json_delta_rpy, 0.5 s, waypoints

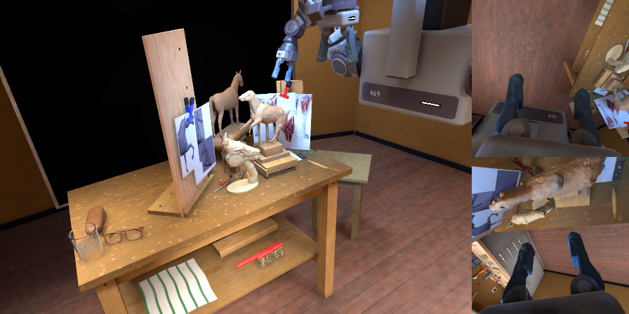R 100 -501 1186, 39 0 -92, -92 1 -39, 48. L 311 -16 1323, 0 0 -100, 0 -100 0, 72. Base. Camera 837 492 1438, -40 -81 -43, -87 49 -10

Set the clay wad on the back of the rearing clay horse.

{"done": true}
